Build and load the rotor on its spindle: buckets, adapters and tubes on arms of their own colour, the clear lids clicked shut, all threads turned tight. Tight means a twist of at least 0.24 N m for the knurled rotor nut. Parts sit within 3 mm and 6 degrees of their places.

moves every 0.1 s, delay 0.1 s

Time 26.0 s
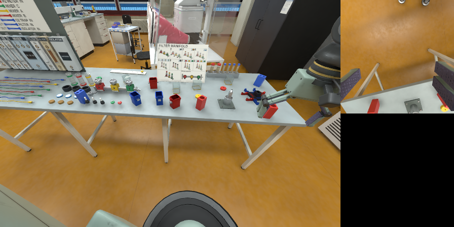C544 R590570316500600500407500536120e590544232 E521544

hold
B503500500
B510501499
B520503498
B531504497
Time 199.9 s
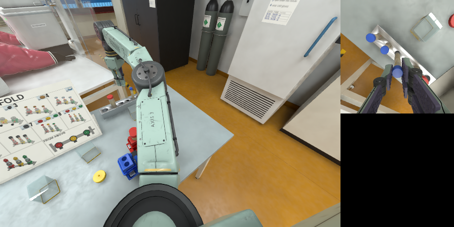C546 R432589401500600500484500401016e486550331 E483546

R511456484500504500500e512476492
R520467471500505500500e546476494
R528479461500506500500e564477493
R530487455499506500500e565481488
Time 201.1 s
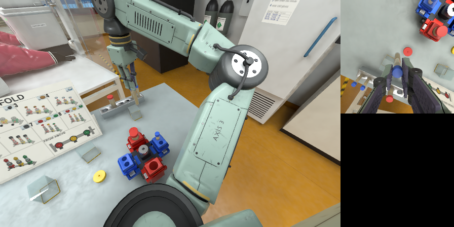C546 R464566354500600501459501409016e538534314 E483546

R532495453499507499500e536498469
R531495454499507499500e534498467
R532495453499506500500e534501465
R531496453498505500500e532504465
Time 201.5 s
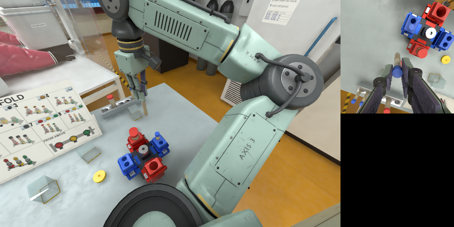C546 R476564337500600502450501413016e553534301 E483546

R531498454498505500500e530507464
R529501457499504500500e527510466
R522510467499503500500e522512473
R513519480e515507479
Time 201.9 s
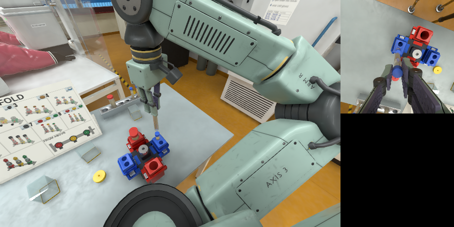C546 R490563316500600501444501417016e566537286 E483546

R505524492e509505487
R502523498
R500514500
hold
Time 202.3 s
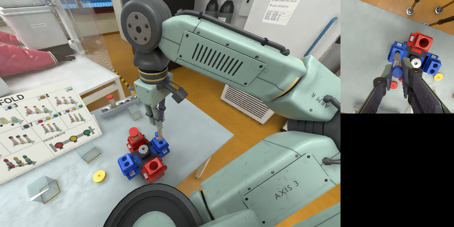C546 R492573313500600500444500417016e571540280 E483546

hold
R500500500
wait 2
R500505499
R500511499
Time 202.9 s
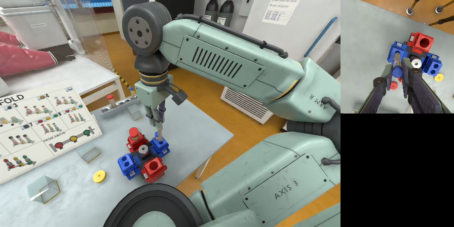C546 R492573313500600500444500417016e571541281 E483546

R501513500
R501512500
R500515500
R500520500
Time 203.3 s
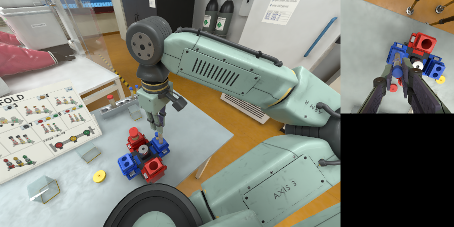C546 R492579313500600500444500417016e573543281 E483546

R500526500e505509498
R500529500
R500529500
R500527500
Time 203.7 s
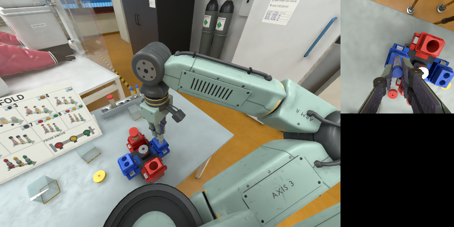C546 R492590313500600500444500417016e574547281 E483546

R500521500
R500514500501500500500
R500507500
hold
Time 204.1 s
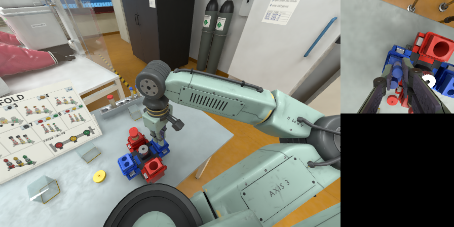C546 R492598313500600500444500417016e576552282 E483546

hold
R500501500500500500514
hold
hold
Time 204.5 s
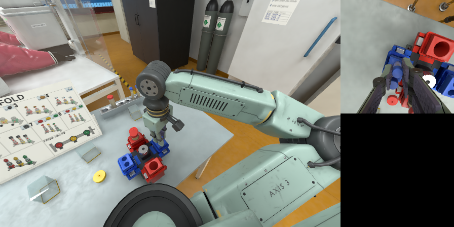C546 R492598313500600500444500417017e576553281 E483546

hold
hold
hold
R500495500
R500486500e498491498
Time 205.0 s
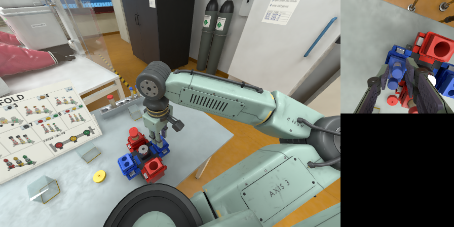C546 R492598313500600500444500417030e576553281 E483546

R500478500e497489498
R500477500e496488498
R500482500
hold
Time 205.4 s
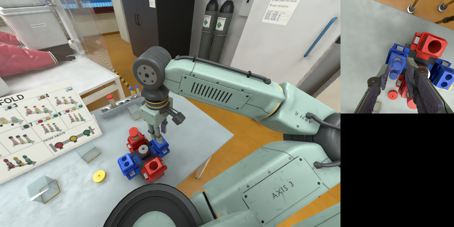C546 R492590313500600501444501417030e575549281 E483546

R500498500499500500500
hold
hold
B501498500
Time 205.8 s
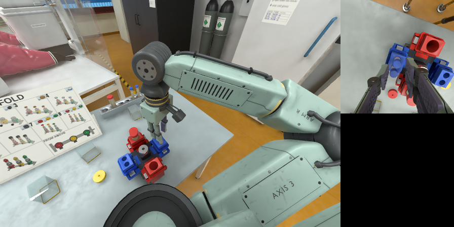C546 R492589313500600500444500417030e574548281 E483546

B502493500
B505485500
B508476500
B511469499
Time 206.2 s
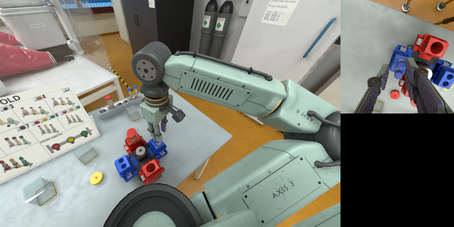C546 R492588313500600500444500417030e573548280 E483546

B513465499
B514462500
B514461500
B513461500
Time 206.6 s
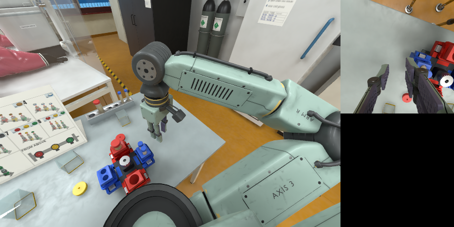C546 R492589313500600500444500417030e573548279 E483546

B512465499
B510470499
B509476500
B506484500
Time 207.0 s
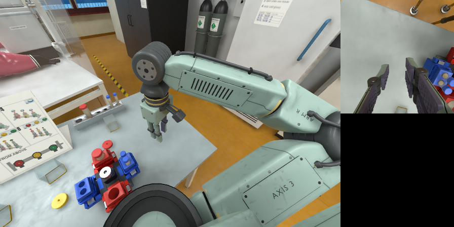C546 R492589313500600500444500417030e573548280 E483546

B503493500
hold
hold
hold
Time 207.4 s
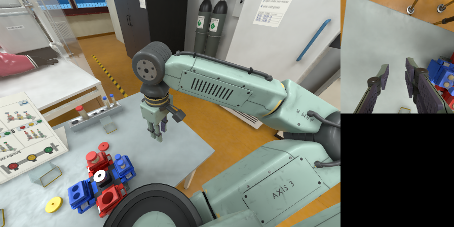C546 R492589313500600500444500417030e574548281 E483546

hold
hold
E512500
E538500
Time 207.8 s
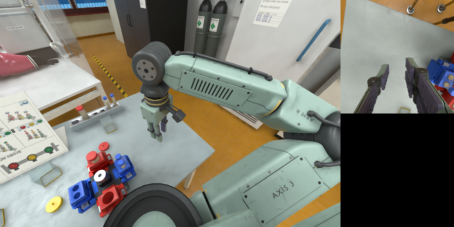C546 R492589313500600500444500417030e574548281 E483546

E571500
E594500
E597500
E577500
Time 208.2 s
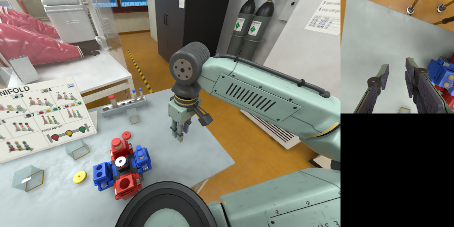C546 R516589312500600500423500437030e586548258 E499546

hold
hold
hold
hold
